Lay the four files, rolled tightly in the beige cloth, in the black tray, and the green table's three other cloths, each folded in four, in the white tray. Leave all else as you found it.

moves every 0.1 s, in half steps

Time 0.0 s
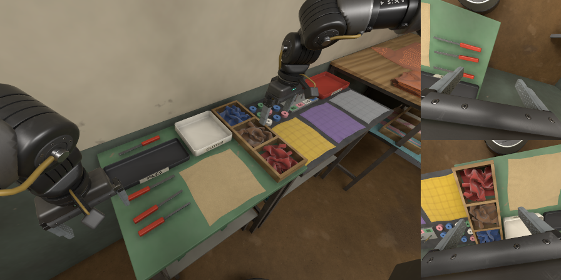C548 R558600368500600500421500439110e615515349 L442612287500600500421500439110e441526228

hold
E500510
E500535
E500563
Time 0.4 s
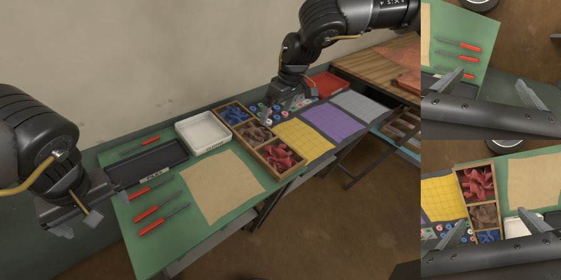C548 R558600368500600500421500439110e615515349 L442612287500600500421500439110e441526228

E500580
E500574
E500549
hold
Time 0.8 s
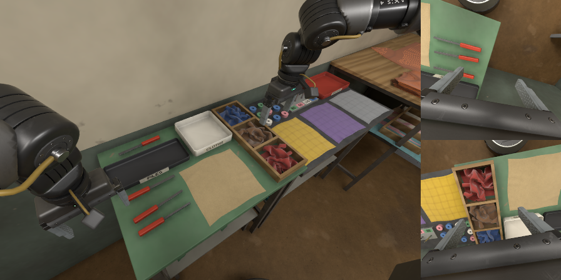C548 R558600368500600500421500439110e615515349 L442612287500600500421500439110e441526228

hold
hold
hold
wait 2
B501500500
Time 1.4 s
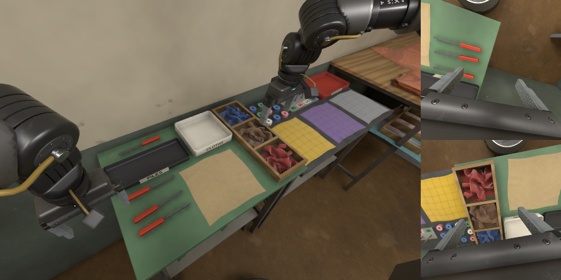C548 R558600368500600500421500439110e615515349 L442612287500600500421500439110e441526228

B510500500
B525500500
B539500501
B548500501
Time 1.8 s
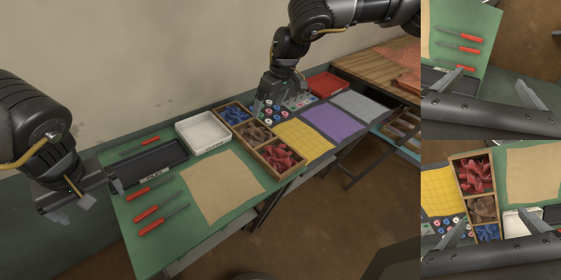C548 R551599377499600500421500439110e609515357 L435611296500600500421500439110e436525235

B549500501
B545500500
B534500500
B518500500
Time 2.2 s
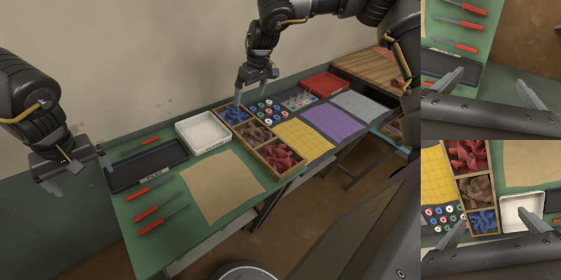C548 R539600392500600500421500439110e598515372 L424612311500600499421500439110e424526250

hold
hold
hold
hold
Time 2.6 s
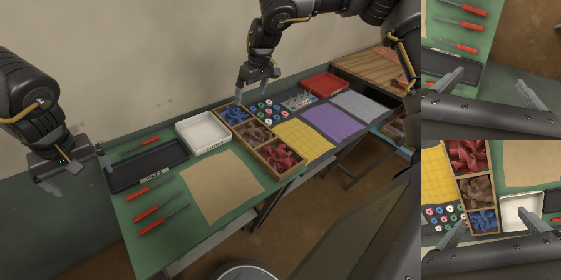C548 R540599391500600500421500439110e597515373 L425611310500600500421500439110e423525251

hold
hold
hold
hold
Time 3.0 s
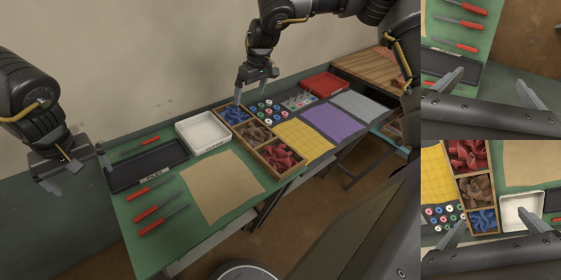C548 R539600392500600500421500439110e597515373 L424612310500600500421500439110e423526251

hold
hold
L502502501500502500500
R500500500 L503502499500504500497
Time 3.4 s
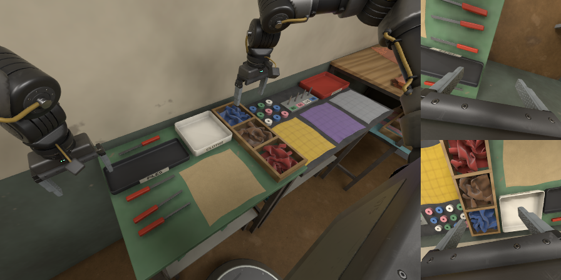C548 R539600392500600500421500439110e597515373 L424612311500600500420500440110e423526251

L507504497500508500500
L511506498500510500500
L514508497500514500500
L515510498500518500497
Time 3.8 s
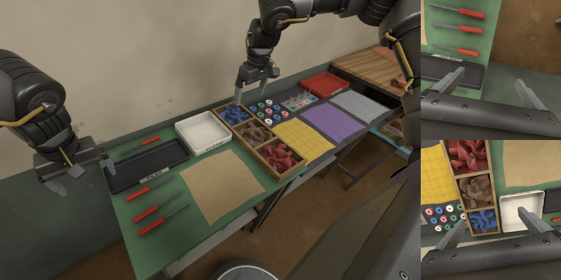C548 R539600391500600500421500439110e597515373 L427613310500600500415500447104e423526251

L518514497500522500500
L522514495500524500500
L525516495500526500500
L525516495500528500500
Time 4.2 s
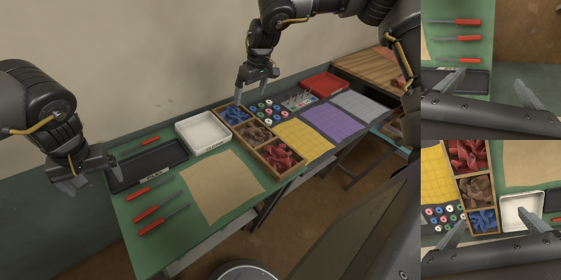C548 R539600391500600500421500439110e597515373 L431616309500600500408500461104e423527251

L527518496500532500500
L528518497500532500496
L529520495500534500500e503500507
L532522494501536498495e505500508
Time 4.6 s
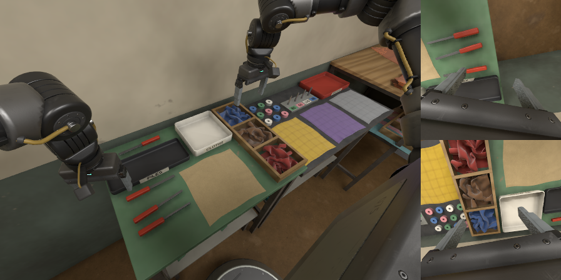C548 R539600392500600500421500439110e597515373 L437621308500600500401500487099e423528253

L532522494500536500500
L533522493500536500500
L533522493500536500500
L532522494500538500497
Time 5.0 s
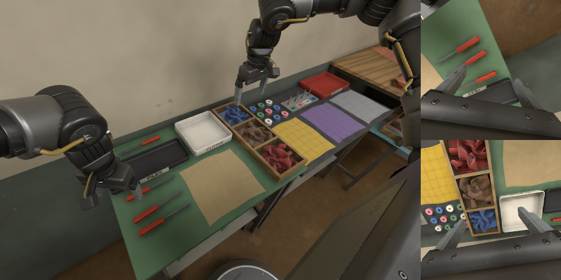C548 R539600391500600500421500439110e597515373 L444626307499600500401499514096e424529255

L532522494500538500500
L532522494500536500500
L533522493499536497500
L532520494499536497497
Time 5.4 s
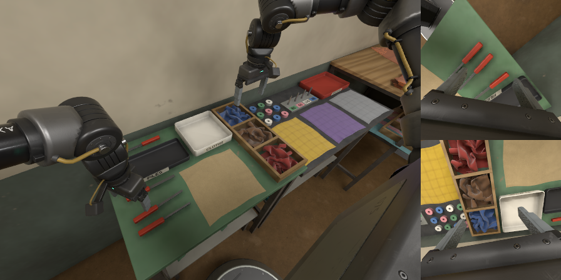C548 R539600392500600500421500439110e597515373 L451630305500600500409500540093e425531258

L529520495500534500500
L529520495500534500500e510502518
L528518494500530500500
L527518496500528500497
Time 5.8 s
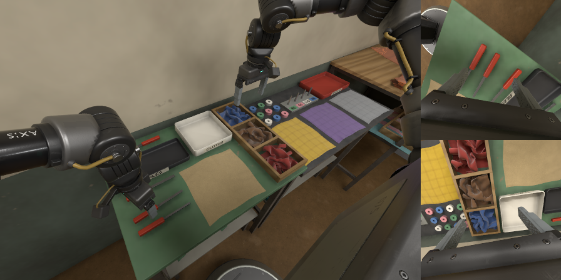C548 R539600392500600500421500439110e597515373 L457634304500600500421500561090e427532261

L525518495500528500500
L522516495500526500500
L519512496500522500500
L517510496500520500500
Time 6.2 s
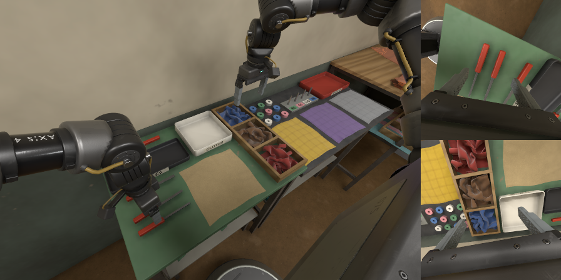C548 R539600391500600500421500439110e597515373 L462638303500600500433500574090e428534265

L514510497500516500500
L511508498500512500496
L508506498500508500500
L506502499501506498500
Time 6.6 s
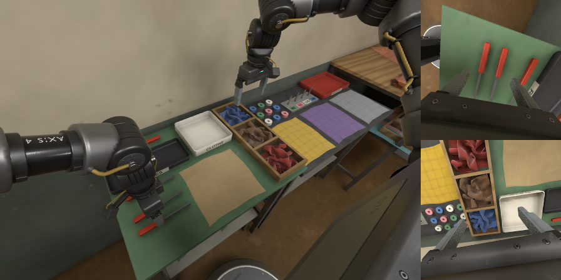C548 R539600392500600500421500439110e597515373 L464639303500600500440500580086e429535266

hold
L500500500
hold
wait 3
L501522498
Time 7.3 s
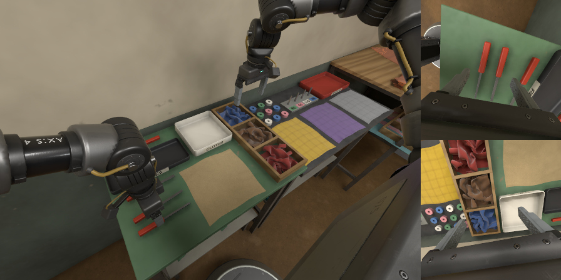C548 R539600392500600500421500439110e597515373 L464639303500600500440500580086e429536266

L501544498
L501556498499500502500e503538518
L500552500e505534518
L500534500
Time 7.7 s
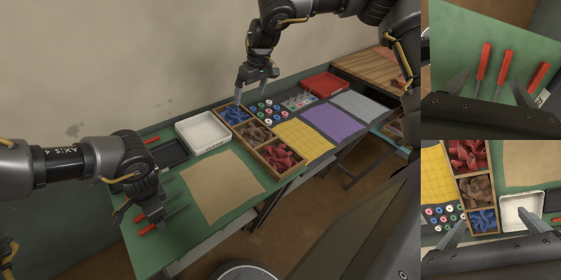C548 R539600392500600500421500439110e597515373 L464650303500600499440500580086e429543269

hold
hold
hold
hold
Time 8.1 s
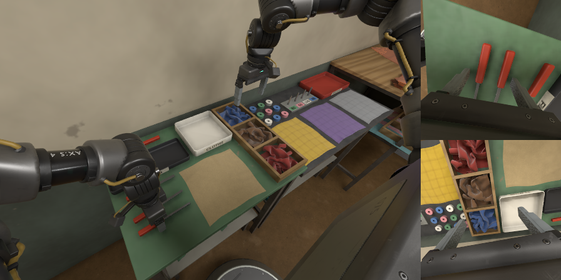C548 R539600391500600500421500439110e597515373 L464651303500600500440500580086e429544269

hold
L500502500
hold
L501504498
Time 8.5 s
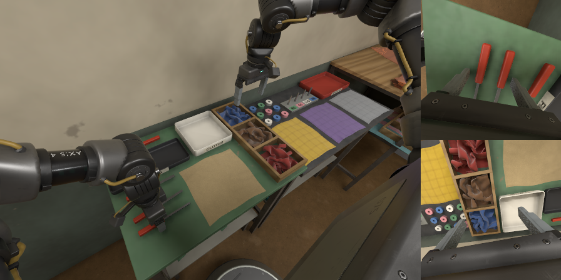C548 R539600392500600500421500439110e597515373 L464651303500600500440500580086e429544269

L500504500
L500506500
L500506500
L500506500
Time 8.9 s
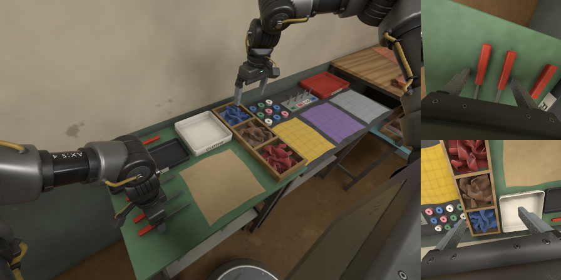C548 R539600392500600500421500439110e597515373 L464653303500600499440500580086e429545270

L500506500
L500506500
L500500500
hold
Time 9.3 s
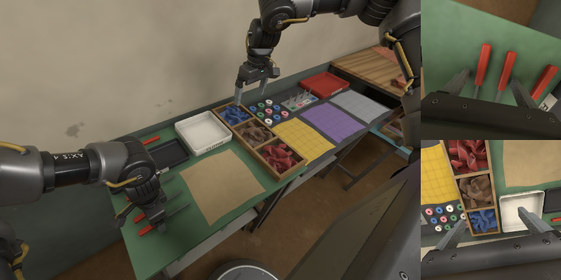C548 R539600391500600500421500439110e597515373 L464653303500600500440500580086e429546270

hold
hold
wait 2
L501498498503500499496
L501496498503500499489
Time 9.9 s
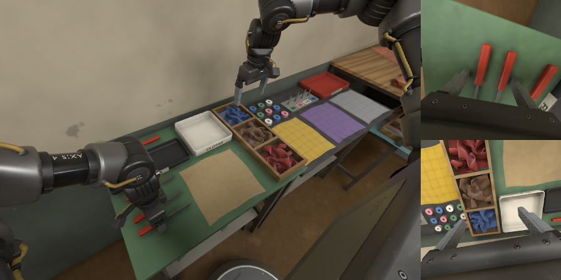C548 R539600392500600500421500439110e597515373 L464653303500600501440499580086e429546269

hold
L500498500
hold
L500500500500500500493
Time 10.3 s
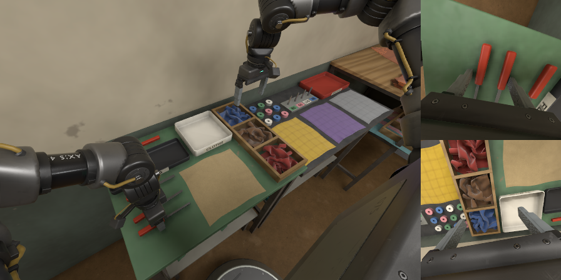C548 R539600392500600500421500439110e597515373 L464653303500600501440499580069e429546269

hold
L500500500500500500493
hold
L500500500500500500493
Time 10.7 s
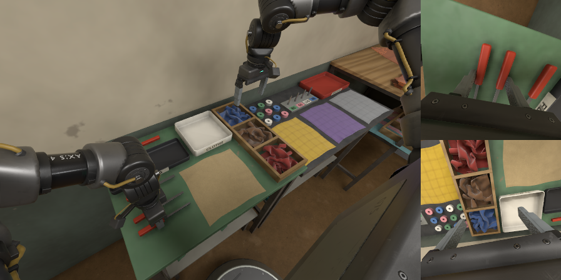C548 R539600391500600500421500439110e597515373 L464653303500600501440499580055e429546269

hold
L501500498500500500492
hold
hold
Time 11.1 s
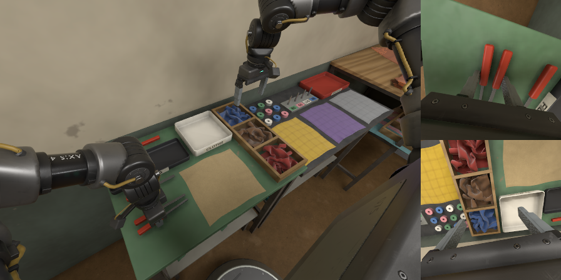C548 R539600391500600500421500439110e597515373 L464653303500600501440499580046e429546269

L500498500500500500493
hold
L500500500500500500493
hold
